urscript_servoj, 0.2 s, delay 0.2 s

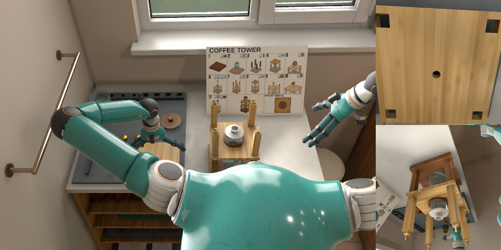R joints 61 86 -22 131 -61 76 79, 328 -171 1133, 14 53 -84, -97 24 0, 126, tips 0 -75 146, 12 74 147, -12 74 147. L joints 84 88 -96 117 -89 62 -39, 375 349 878, 0 -3 -100, 10 -99 3, 126, tips 0 101 126, 12 -102 128, -12 -102 129. Torso joints 485. Base. Camera -471 95 1971, 67 10 -74, 11 -99 -4
servoj([1.0640, 1.5048, -0.3782, 2.2806, -1.0678, 1.3253, 1.3711]) # right
rq_move(0) # right
set_thumb([0.000, -0.075, 0.146]) # right
set_index([0.012, 0.074, 0.147]) # right
set_middle([-0.012, 0.074, 0.147]) # right
servoj([1.4675, 1.5317, -1.6795, 2.0349, -1.5565, 1.0774, -0.6857]) # left
rq_move(0) # left
set_thumb([0.000, 0.101, 0.126]) # left
set_index([0.012, -0.102, 0.128]) # left
set_middle([-0.012, -0.102, 0.129]) # left
set_torso([0.485])
set_base([0.000, 0.000, 0.0000])

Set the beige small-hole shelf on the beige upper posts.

servoj([1.0655, 1.5063, -0.3759, 2.2809, -1.0662, 1.3257, 1.3713]) # right
servoj([1.4358, 1.4932, -1.7103, 2.0060, -1.5980, 1.0327, -0.6716]) # left
set_thumb([0.000, 0.102, 0.125]) # left
set_index([0.012, -0.103, 0.128]) # left
set_middle([-0.012, -0.103, 0.129]) # left
